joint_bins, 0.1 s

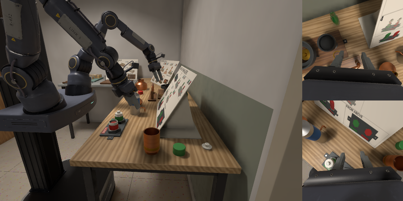R joints -5 25 -4 118 3 17 133, 467 -142 125, 34 32 -88, 68 -74 0, 46. L joints -20 42 -56 87 47 48 104, 576 323 159, 37 -18 -91, -42 -91 0, 53. Torso joints 456. Base. Camera 581 -746 337, -6 95 -30, 100 6 0

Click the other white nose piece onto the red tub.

132 131 126 114 130 135 127 106 128 128 128 128 128 128 128 123 128 128 128 128
